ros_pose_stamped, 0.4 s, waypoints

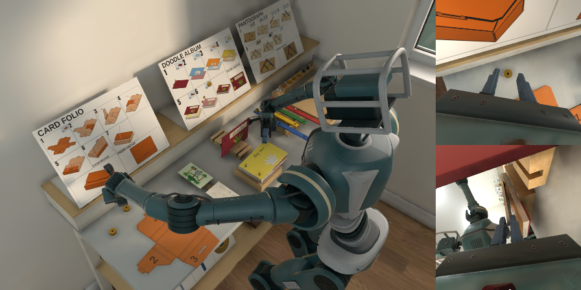R 408 -142 71, -54 83 -12, 1 -14 -99, 9. L 607 445 77, 40 -22 -89, -48 -87 -1, 38. Base. Camera -209 847 1156, 48 -54 -69, -74 -67 1
right_pose: {position: {x: 0.4085, y: -0.1419, z: 0.0714}, orientation: {x: -0.725, y: -0.187, z: 0.210, w: 0.629}}
right_gripper: {position: 0.0094}
left_pose: {position: {x: 0.6069, y: 0.4451, z: 0.0768}, orientation: {x: 0.941, y: -0.244, z: 0.227, w: 0.056}}
left_gripper: {position: 0.0379}
base: {forward: 0.0000, left: 0.0000, turn_left: 0.000}

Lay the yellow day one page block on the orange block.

right_pose: {position: {x: 0.4080, y: -0.1421, z: 0.0713}, orientation: {x: -0.725, y: -0.187, z: 0.210, w: 0.628}}
right_gripper: {position: 0.0182}
left_pose: {position: {x: 0.6069, y: 0.4452, z: 0.0767}, orientation: {x: 0.941, y: -0.244, z: 0.227, w: 0.056}}
base: {forward: 0.0000, left: 0.0001, turn_left: 0.000}
